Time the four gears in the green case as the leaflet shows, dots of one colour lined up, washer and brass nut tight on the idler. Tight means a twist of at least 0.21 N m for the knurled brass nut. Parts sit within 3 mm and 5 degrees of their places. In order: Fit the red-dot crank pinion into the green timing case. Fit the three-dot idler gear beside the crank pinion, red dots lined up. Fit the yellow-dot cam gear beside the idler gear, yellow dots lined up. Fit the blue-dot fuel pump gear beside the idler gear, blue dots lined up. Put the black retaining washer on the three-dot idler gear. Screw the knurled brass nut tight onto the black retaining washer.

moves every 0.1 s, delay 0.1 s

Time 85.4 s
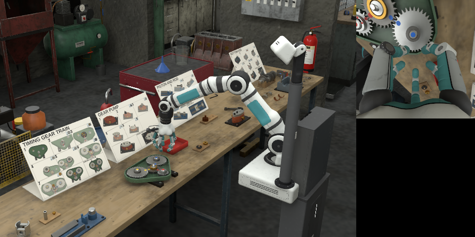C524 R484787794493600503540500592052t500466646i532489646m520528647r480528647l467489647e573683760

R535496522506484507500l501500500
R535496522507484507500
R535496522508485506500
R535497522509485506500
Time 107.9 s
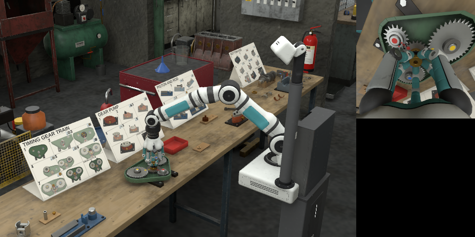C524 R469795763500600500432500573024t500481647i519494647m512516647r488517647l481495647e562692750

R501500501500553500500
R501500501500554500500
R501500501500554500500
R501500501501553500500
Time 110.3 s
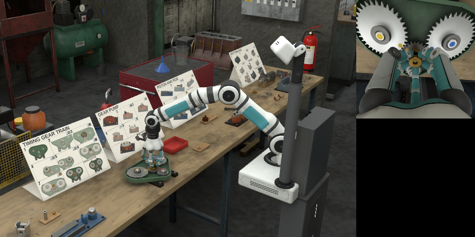C524 R469796764500600500600500510030t500477647i521493646m513519647r486519647l477493647e562692750

Rt500499500i501500501r500501500l499500500
R501498499500486500500t500501500r501499500l501500500
R501498500500465500500
R501499500500452500500
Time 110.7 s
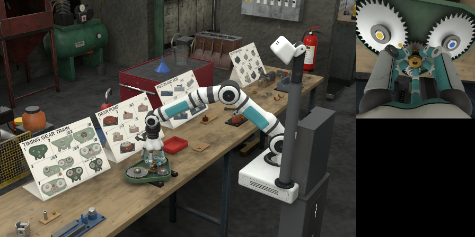C524 R469795763500600500598500518037t500473647i525492647m515521647r484522647l474492646e562692750

R501499500500448500500
R501499500499447500500
R502498500499447500500
R502499501500447500500
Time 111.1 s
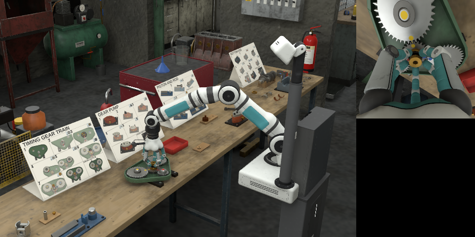C524 R468795763500600500560500580036t500474647i525492647m515521647r485521647l475492646e562692750

R502499500500447501500
R501499500500447500500
R501498500500447500500
R501499500500447500500
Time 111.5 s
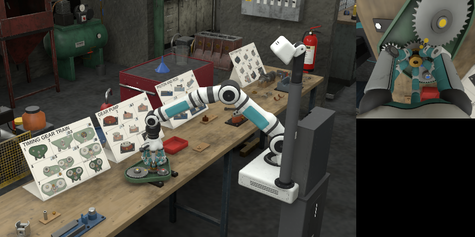C524 R469795763500600500486500599036t500474647i525492647m515521647r485521647l475492646e562692750

R502499500500447500500
R502499500500447500500
R501498500500447500500
R501498501500447500500
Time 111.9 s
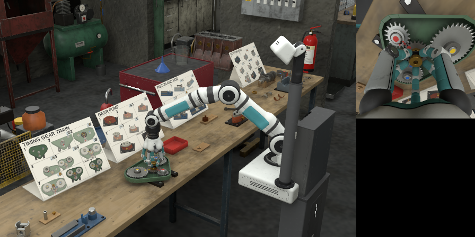C524 R469795763500600500420500559036t500474647i525492647m515521647r485521647l475492646e562692750

R501499501500447500500
R502499500500447500500
R501499500500447500500
R501499500500447500500
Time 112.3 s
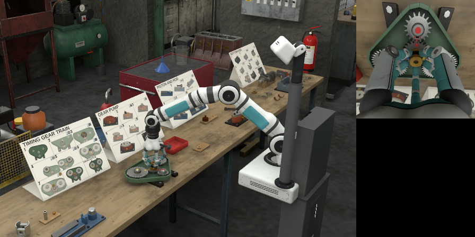C524 R469795763500600500401500485036t500474647i525492647m515521647r485521647l475492646e562692750

R502499500500447500500
R502498500500447500500
R501498500500447500500
R501499500500447500500
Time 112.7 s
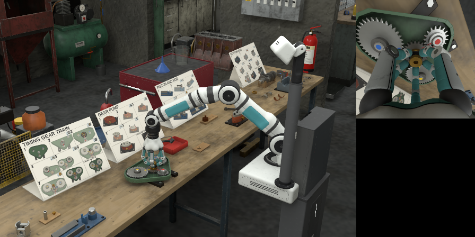C524 R469795763500600500434500425036t500474647i525492647m515521647r485521647l475492646e562692750

R502499500500447500500
R502499500500447501500
R501499500500447501500
R501499500500447500500
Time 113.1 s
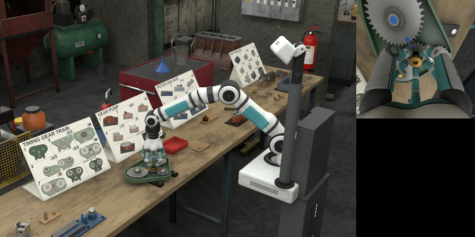C524 R469795763500600500506500400036t500474647i525492647m515521647r485521647l475492646e562691750

R501498500500447500500
R502498500500448500500
R502499501500454500500
R501499501500473500500
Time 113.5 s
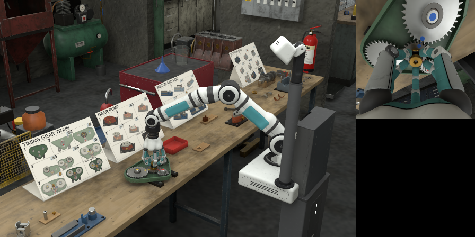C524 R469795763500600500581500442036t500474647i525492647m515521647r485521647l475492646e562692750

hold
hold
R502499500
hold
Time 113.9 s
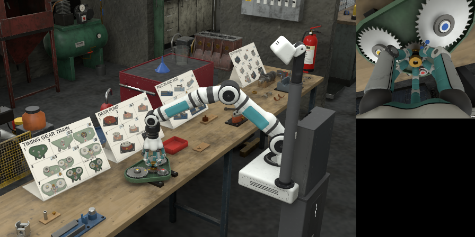C524 R469795763500600500593500462036t500474647i525492647m515521647r485521647l475492646e562692750

Rt500503500i496501500m498497500r501498500l501501501
Rt500507500i493502500m496494500r504495500l505502501
Rt500510500i490503499m494492500r505492500l508503500
Rt500506500i493502500m497495500r503495500l511503500
Rt500502499i497501499m498497499r502498499l503501499
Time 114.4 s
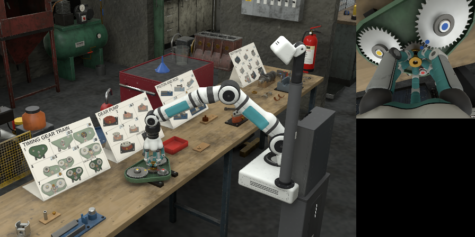C524 R469795763500600500593500462026t500479648i520494648m512517648r487518648l479493648e562692750

Rt500508495i490503494m494491494r507491494l509503494
Rt500513492i482505489m489485489r511485489l516505489
Rt500514492i481506488m488484488r511484489l518506489
R501498500500506500500i482506489m489485489
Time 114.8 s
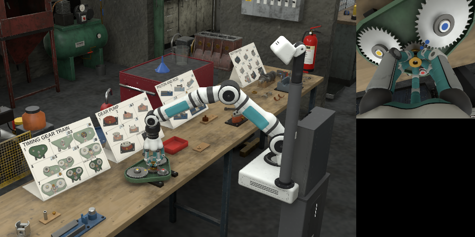C524 R469795763500600500593500462025t500480647i519494647m512516647r488517647l480493647e562692750

R501498500500526500500m489485490
R501498500500544501500
R501498500500552501500t500514493i481507489m488484489r512483489l519505490
R501498500500553500500t500515492i480507488m487483488r512482488l520506489
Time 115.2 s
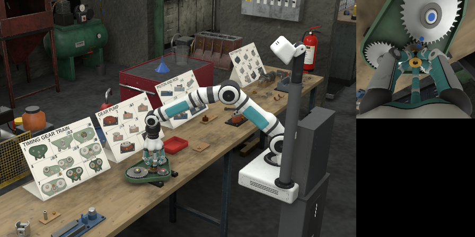C524 R469795763500600500567500426024t500480647i518494647m512516647r488517647l480494647e562692750

R501498500500553500500
R501498500500553500500
R501498500500553500500
R501498500500553500500
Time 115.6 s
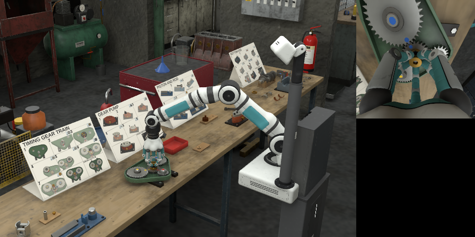C524 R469796763500600500505500400024t500480647i518494647m512516647r488517647l480494647e562692750

R501498500500553500500
R501498501500553500500
R501498501500553500500
R501498501500553500500
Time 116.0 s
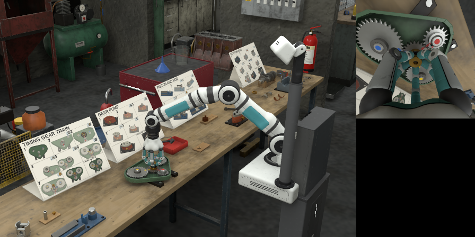C524 R469796763500600500432500426024t500480647i518494647m512516647r488517647l480494647e562692750

R501498501500553500500
R501498501500553500500
R501498501500553500500
R501498501500553500500i480508488m486484488l519505489
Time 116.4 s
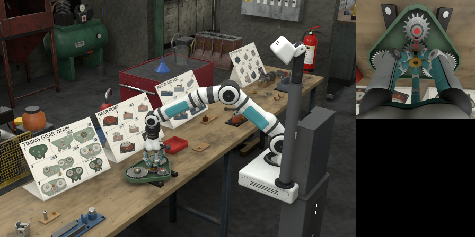C524 R469796763500600500400500506024t500480647i518494647m512516647r488517647l480494647e562692750

R501498501501553500500
R502498501501553500500
R502498501500553500500
R502498501500553500500
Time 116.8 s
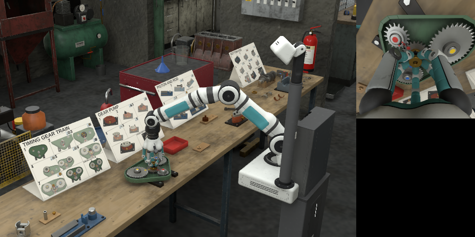C524 R469796763500600500434500575024t500480647i519495647m511516647r488517647l480494647e562692750

R502498501500553500500
R502498501500553500500
R502498501500553500500
R502498501500553500500
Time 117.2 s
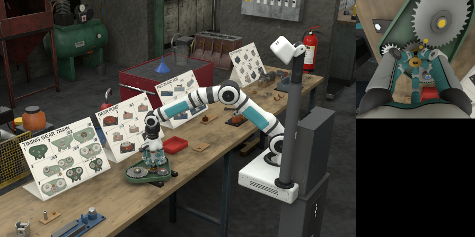C524 R468796763500600500506500600024t500480647i518495647m511516647r488517647l480494647e562692750

R502498501500553500500
R502498501500554500500
R502498500500554500500
R502498500500553500500
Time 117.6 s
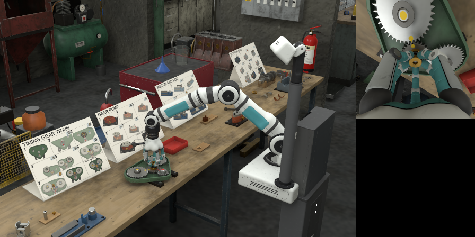C524 R468796763500600500569500573024t500480647i518495647m511516647r488517647l480493647e561692750

R502498500500551500500
R502498500501535500500i480506488
R502498500501515500500
hold
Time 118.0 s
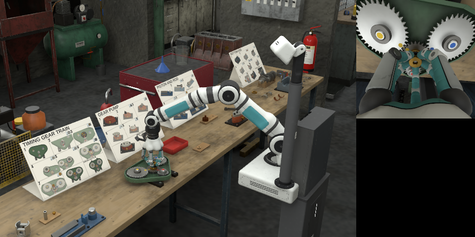C524 R469796763500600500599500511024t500480647i518494647m511516647r488517647l480493647e562692750

hold
Rt500513494i483506490m489486490r511485490l517505491
Rt500505498i492502497m495494497r505493497l507502497
Rt500499500i501500500m500501500r500500501l499500500
Rr500501500
Rm500501499r500501499
Rt500500499i500500499m500500499r499501499l500500499
Rt500498499i502500499m501502499r499502499l498500499
Rt500496499i505498499m503504499r497503499l496499499
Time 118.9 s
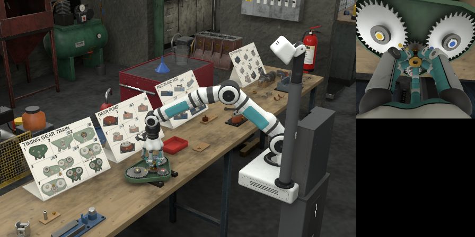C524 R469796763500600500600500510028t500478647i520493647m513518647r487518647l478493647e562692750

Rt500496500m503504500r498502500l496499500
Rt500498500i503499500m502502500l498499500
R501499500500498500500
R501499500500482500500l501500500
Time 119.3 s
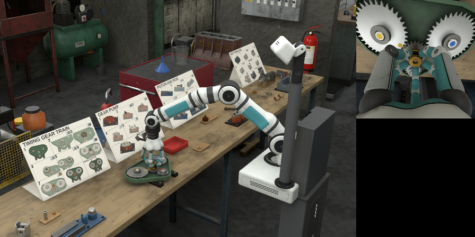C524 R469796763500600500600500510036t500474646i525492646m515521646r485521647l475492646e562692750

R501499500499462500500
R502499500499450501500
R502499501500447501500
R501498501500447500500
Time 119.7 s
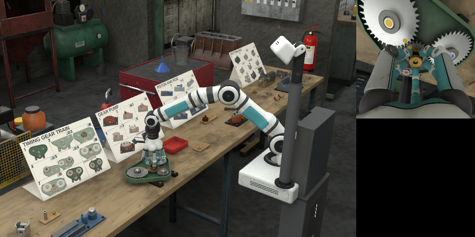C524 R469796763500600500584500554036t500474646i525492647m515521646r484521647l476492646e562692750

R501498500500447500500
R501499500500447500500
R502499500500447500500
R501499500500447500500
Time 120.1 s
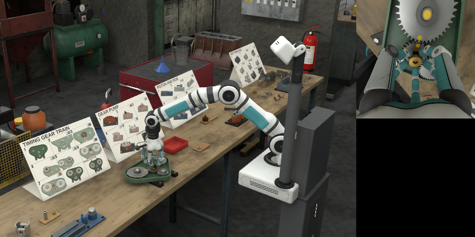C524 R469796763500600500530500595036t500474646i525492647m515521646r484521647l476492646e562692750

R501499500500447500500
R501499500500447500500
R502499500500447500500
R502498500500447500500
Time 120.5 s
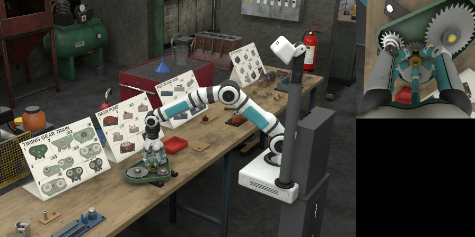C524 R469796763500600500445500584036t500474646i525492647m515521646r484521647l476492646e562692750

R501498500500447500500
R501499500500447500500
R502499500500447500500
R502499501500447500500
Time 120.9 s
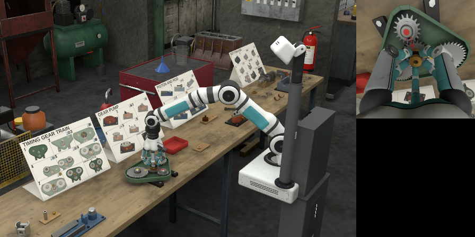C524 R469796763500600500404500529036t500474646i525492647m515521646r484521647l476492646e562692750

R501498501500448500500
R501499500500448500500
R501499500500447500500
R502499500500447500500
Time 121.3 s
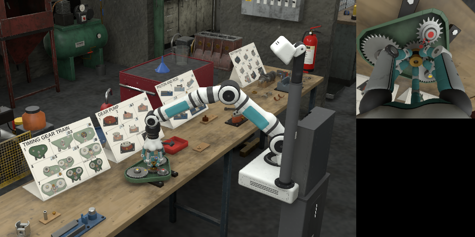C524 R469796763500600500417500445036t500474646i525492647m515521646r484521647l476492646e562692750

R502498500500447500500
R501498500500447500500
R501499500500447500500
R501499500500447500500
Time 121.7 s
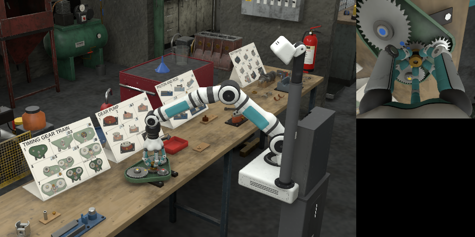C524 R469795763500600500481500402036t500474646i525492647m515521646r484521647l476492646e562692750

R502499500500447500500
R502499500500447500500
R501499500500447501500
R501499500500447501500
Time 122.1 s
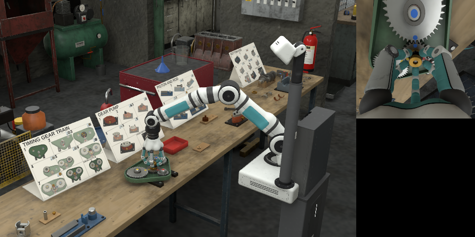C524 R469796763500600500556500417036t500474646i525492647m515521646r484521647l476492646e562692750

R502498501500457500500
R502498501500478500500
R501499500500494500500
R501499500
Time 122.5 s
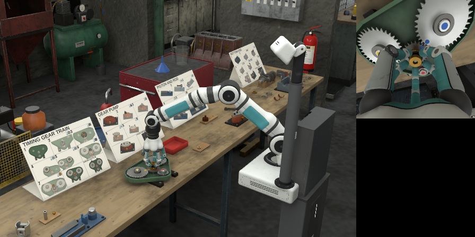C524 R469796763500600500593500462036t500474646i525492647m515521646r484521647l476492646e562692750

hold
Rt500503500i497501500m499498500r502497500l502501500
Rt500506500i494502500m497495500r504494500l506502500
Rt500509500i491503500m495493500r506492500l509503500
Rt500508500m494492500r504495500l510503500
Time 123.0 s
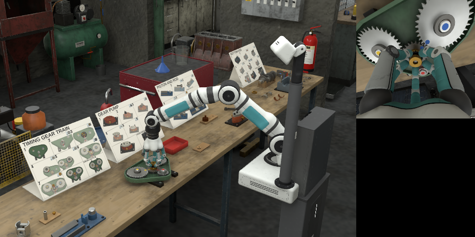C524 R469796763500600500593500463031t500477646i523493647m514520646r486519647l477493646e562692750

Rt500501500i499500500m499500500r502498499l501501500
Rt500505496i492502495m495494495r506491494l508503495
Rt500511493i485505490m491488490r511485489l515505490
Rt500515492i480506488m488483488r513481487l520507487
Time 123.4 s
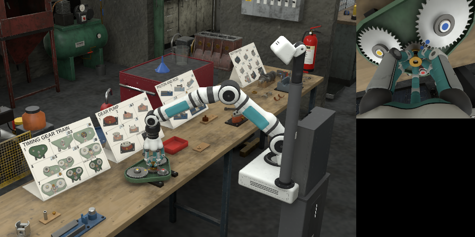C524 R469795763500600500593500462026t500479647i520494647m513517647r487517648l480493648e562692750

R502499500500510500500m489485489
R502499500500530500500
R502498500500546500500i482507489l519506489
R502498500500552500500m488486490l519505489
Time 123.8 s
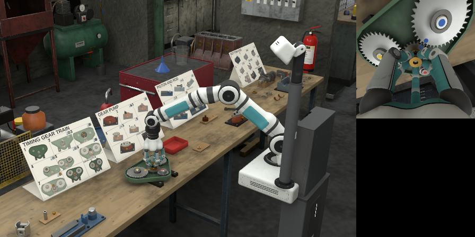C524 R469796763500600500583500445024t500480646i519493646m513516646r488517647l481494646e562692750

R501499500500553500500
R501499500500553500500
R501498500500553500500
R501498500500553500500
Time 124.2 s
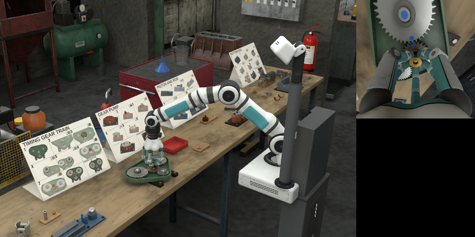C524 R469796763500600500521500402024t500480646i519493646m513516646r488517647l481494646e562692750

R501499500500553500500
R501499500500553500500
R501498501500553500500i482508489r511482488l519505489
R501498501500553500500
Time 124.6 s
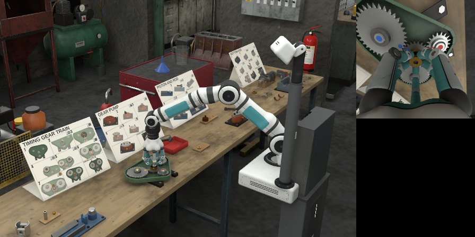C524 R469796763500600500454500411024t500480646i519493646m513516646r488517647l481494646e562692750

R501499500500553500500
R501499500500553500500
R501498501500554500500
R501498501500554501500
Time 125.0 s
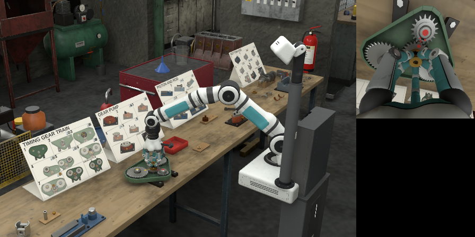C524 R469796763500600500402500480024t500480646i519494646m512516646r488516647l481493646e561692750

R501499501500553501500
R501498501500553500500
R501498501500553500500
R501499501500553500500
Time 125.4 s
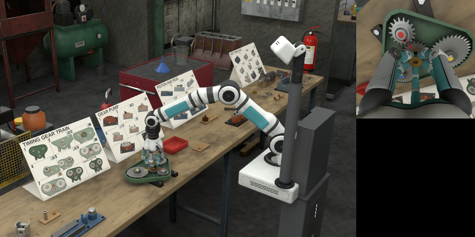C524 R469796763500600500417500556024t500480647i519494646m512516646r488516647l481493646e561692750

R502498501500553501500
R502498501500553501500
R501498501500553500500
R501498501500553500500
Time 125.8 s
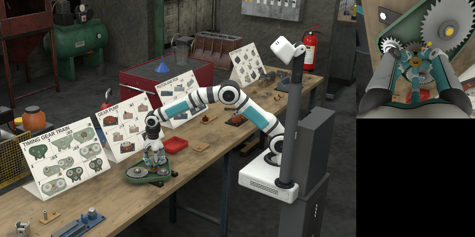C524 R469796763500600500481500598024t500480647i519494646m512516646r488516647l481493646e562692750

R502498501500553500500
R502498501500553500500
R502499501500553500500
R502498500501553500500
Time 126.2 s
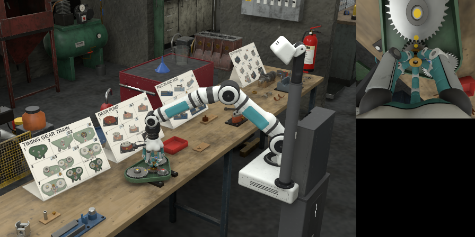C524 R469796763500600500556500583024t500480647i519494646m512516646r488516647l481493646e562692750

R502498500501553500500
R502499501500550500500
R502498501500531500500
R502498501500511500500
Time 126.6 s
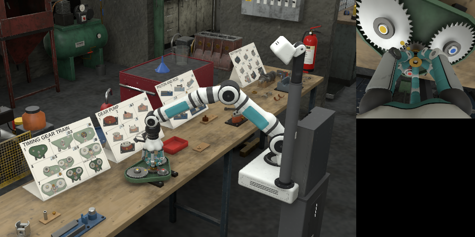C524 R469796763500600500598500520024t500480647i519494646m512516646r488516647l481493646e562692750

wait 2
Rt500507496i491504495m494493496r506491495l510504495
Rt500501500i499500500m500499500r500499500l501500500
Rt500499500i501500500m500501500r500501500l499500500
R501499500m501501500
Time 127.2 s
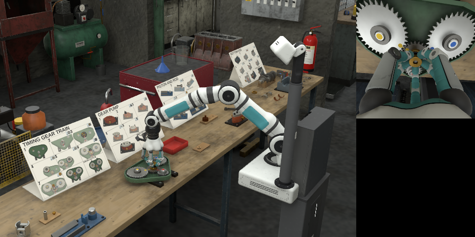C524 R469796763500600500600500510025t500479647i519494646m512516646r487517647l480493647e562692750

Rt500500499i501500499r500500499l500500499
Rt500499499m501501499r500501499l500500499
Rt500495499i504499499m503504499r497504499l496499499
Rt500495500i504499500m503504500r497505499l496499500
Rm502503501r498503500
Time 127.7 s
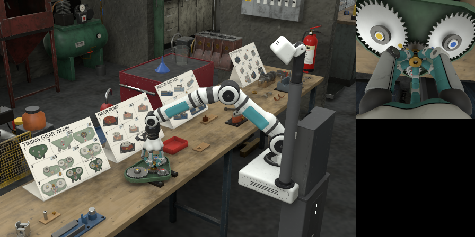C524 R469796763500600500599500510030t500477646i521493646m514518646r486519647l478492646e561692750

Rt500499500
R502498500500489500500
R502498500500468500500
R502499500500452500500
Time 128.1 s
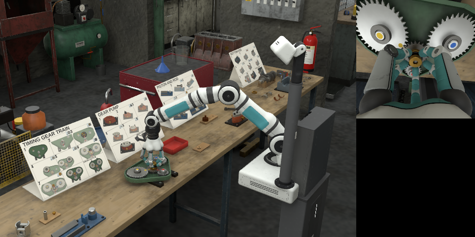C524 R469796763500600500599500516038t500473646i524492646m516522647r484522647l475492647e562692750

R501499500500447500500
R501499500500447501500
R501499500500447501500
R502499501500447500500r501500500
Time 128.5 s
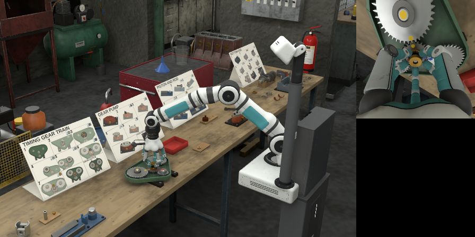C524 R469796763500600500561500579037t500473646i525492646m516522647r484522647l475492647e562692750

R501499501500447500500
R501498500500447500500
R501498500500447500500
R501499500500447500500
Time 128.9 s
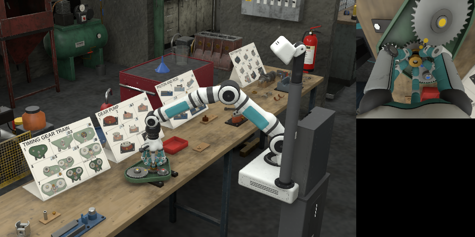C524 R469796763500600500487500599037t500473646i525492646m516522647r485522647l475492647e562692750

R502499500500448500500
R502499500500448500500
R501498500500447500500
R501499501500447500500
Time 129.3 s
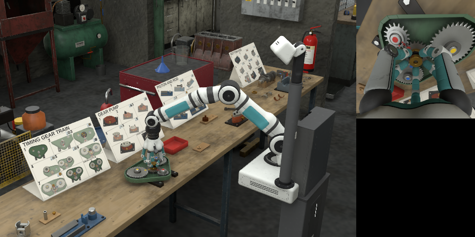C524 R469796763500600500427500569037t500473646i525492646m516522647r485522647l475492647e562692750

R501499501500447500500
R502499500500447500500
R501499500500447500500
R501499500500447500500
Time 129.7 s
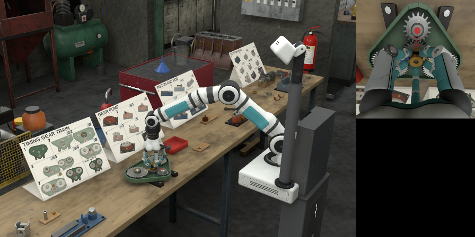C524 R469796763500600500400500497037t500473646i525492646m516522647r485522647l475492647e562692750

R501499500500447500500
R502498500500447500500
R502498500500447500500
R502499500500447500500
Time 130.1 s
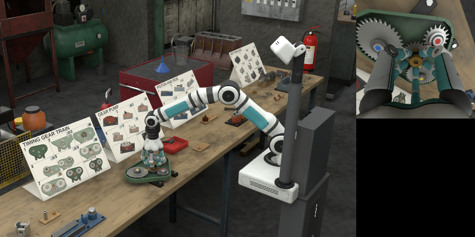C524 R469796763500600500440500420037t500473646i525492646m516522647r485522647l475492647e561692750

R501499500500447500500
R501499500500447501500
R501499500500447501500
R502499500500447500500
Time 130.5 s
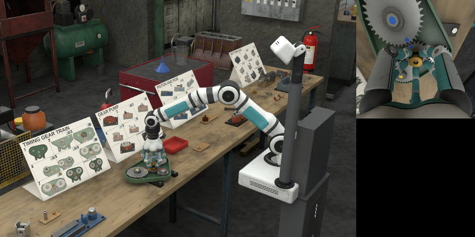C524 R469796763500600500514500401037t500473646i525492646m516522647r485522647l475492647e562692750

R502498500500447500500
R501498500500447500500
R501499501500452500500
R501499501500471500500
